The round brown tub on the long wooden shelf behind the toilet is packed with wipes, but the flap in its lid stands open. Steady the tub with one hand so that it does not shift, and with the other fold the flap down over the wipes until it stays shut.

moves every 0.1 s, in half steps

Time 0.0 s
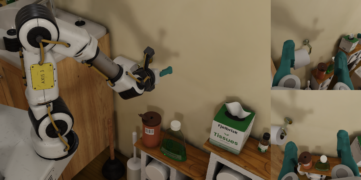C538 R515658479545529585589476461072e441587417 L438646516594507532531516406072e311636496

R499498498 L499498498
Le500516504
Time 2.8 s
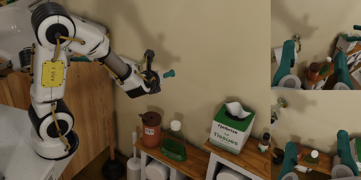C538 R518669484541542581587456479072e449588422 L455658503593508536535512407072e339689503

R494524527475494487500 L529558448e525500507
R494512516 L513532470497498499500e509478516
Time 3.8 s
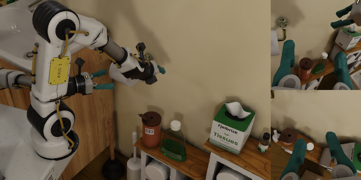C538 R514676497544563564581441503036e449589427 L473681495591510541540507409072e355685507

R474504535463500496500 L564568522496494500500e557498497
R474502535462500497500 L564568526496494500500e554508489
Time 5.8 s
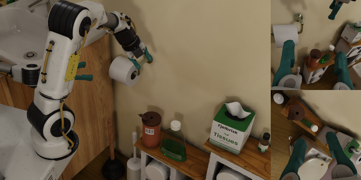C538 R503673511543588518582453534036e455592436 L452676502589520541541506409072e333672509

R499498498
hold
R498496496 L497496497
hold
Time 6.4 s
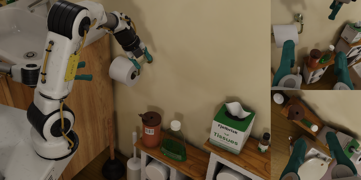C538 R503673511543588518582453534036e455592436 L451675502589520541541506409072e332672509

Le502484504
Le505448511
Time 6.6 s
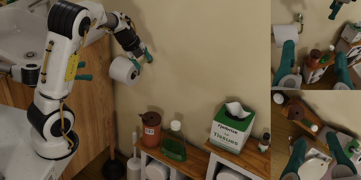C538 R503673511543588518582453534036e455592436 L451676502589520541541505409072e332671509

Le507408516
Re501500502 Le515386515
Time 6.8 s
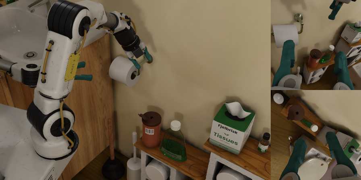C538 R503673511543588518582453534036e455592436 L451676502589519541541506409072e333663510

Le520380506
Le527382497
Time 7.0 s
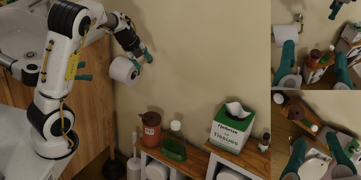C538 R503673511543588518582453534036e455592436 L451676502589519541541505409072e335651511

L499498498e532384488
Le537386479
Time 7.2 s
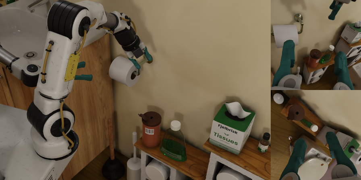C538 R503673511543588518582453534036e455592436 L451676502589519541541506409072e337640511

Le542392471
Le545398463
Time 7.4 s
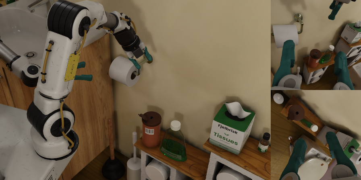C538 R503673511543588518582453534036e455592436 L451676502589519541541506409072e341629508

Le550404454
Le554410448
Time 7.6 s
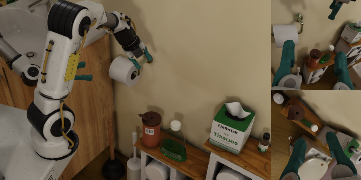C538 R503673511543588518582453534036e455592436 L451676502589519541541506409072e346619504

Le555418441
Le556428438
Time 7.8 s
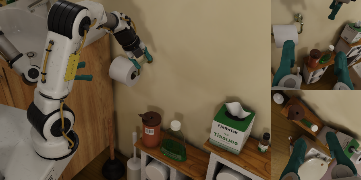C538 R503673511543588518582453534036e455592436 L451676502589519541541506409072e351611498

Le554436435
Le542454447
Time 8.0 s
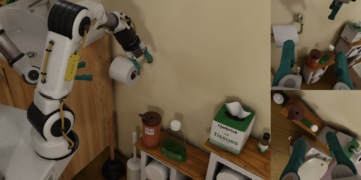C538 R503673511543588518582453534036e455592436 L451676502589519541541506409072e357605492

hold
hold
